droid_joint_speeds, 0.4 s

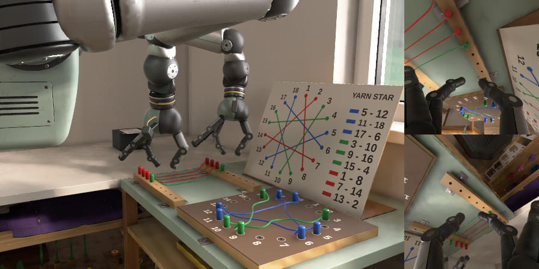R joints 101 1 -95 118 -70 -5 64, 343 129 96, 9 25 -96, -81 58 7, 24, tips 0 -22 145, 23 103 129, 0 20 147, -23 103 129. L joints 109 35 -118 87 -70 32 -61, 555 197 96, -17 -22 -96, 91 -40 -7, 24, tips 0 22 145, 23 -102 130, 0 -20 147, -23 -103 129. Torso joints 666. Base. Camera 98 -721 313, 37 91 -17, 93 -37 0

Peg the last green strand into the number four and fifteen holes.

[-0.05, -0.52, -0.02, -0.55, 0.00, 0.01, 0.03, 0.80, 0.000, 0.000, 0.000, 0.000, 0.000, 0.000, 0.000, 0.000, 0.000, 0.000, 0.000, 0.000, 0.03, 0.04, -0.20, -0.14, -0.04, 0.08, -0.58, 0.81, 0.000, 0.000, 0.000, 0.000, 0.000, 0.000, 0.000, 0.000, 0.000, 0.000, 0.000, 0.000, -0.001, 0.000, 0.000, 0.000]
